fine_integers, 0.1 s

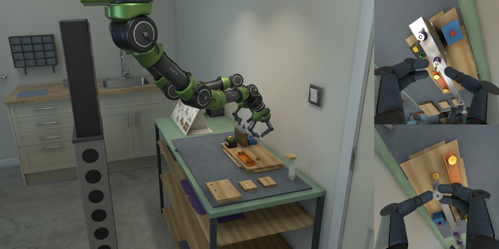R 693 15 160, -5 -2 -100, -96 27 4, 8, tips 0 -14 129, 12 10 130, -12 11 130. L 694 197 179, -6 4 -100, 83 -55 -7, 26, tips 0 22 129, 12 -21 131, -12 -21 131. Base. Camera -46 -1343 778, 24 91 -34, 96 -27 -3
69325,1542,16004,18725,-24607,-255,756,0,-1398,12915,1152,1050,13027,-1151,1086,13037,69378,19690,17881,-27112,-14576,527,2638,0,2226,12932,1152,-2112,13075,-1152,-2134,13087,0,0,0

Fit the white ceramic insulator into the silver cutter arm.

69201,1535,15286,18706,-24594,-304,0,0,-1151,12813,1152,841,12944,-1152,864,12947,69376,19694,17861,-27108,-14574,528,2658,0,2167,12891,1152,-2152,13073,-1152,-2169,13016,-13,-3,2
